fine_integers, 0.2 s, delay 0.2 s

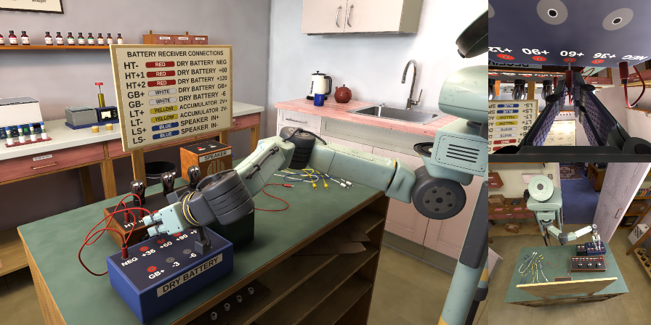R 601 559 114, 84 13 -52, -15 99 1, 10. Base. Camera 26 837 482, 68 -64 -35, -68 -73 1
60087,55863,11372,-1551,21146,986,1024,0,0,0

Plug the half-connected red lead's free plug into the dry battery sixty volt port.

59675,55846,10771,-1618,21300,924,801,-18,5,2
